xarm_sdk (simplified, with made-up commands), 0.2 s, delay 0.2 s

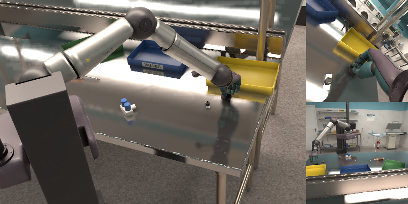R 200 -682 954, 14 -13 -98, 71 -67 19, 3, tips 16 37 124, 21 55 125, 4 54 125, -13 50 122, -28 51 109. Camera -879 -63 1848, 77 -22 -60, -34 -94 -10
arm.set_servo_cartesian([200.2, -681.7, 954.3, 168.8, 0.1, 46.5])
arm.set_gripper_position(27)
arm.move_thumb(15.6, 36.6, 124.0)
arm.move_index(21.2, 55.0, 125.3)
arm.move_middle(3.5, 54.2, 124.9)
arm.move_ring(-12.6, 50.1, 121.7)
arm.move_little(-28.0, 51.2, 109.3)

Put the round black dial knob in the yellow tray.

arm.set_servo_cartesian([199.8, -681.9, 1001.4, 168.9, 0.1, 46.6])
arm.set_gripper_position(0)
arm.move_thumb(16.4, 53.1, 118.1)
arm.move_index(20.1, 45.8, 121.7)
arm.move_middle(3.9, 50.5, 123.1)
arm.move_ring(-12.2, 48.1, 120.9)
arm.move_little(-27.9, 52.0, 109.3)
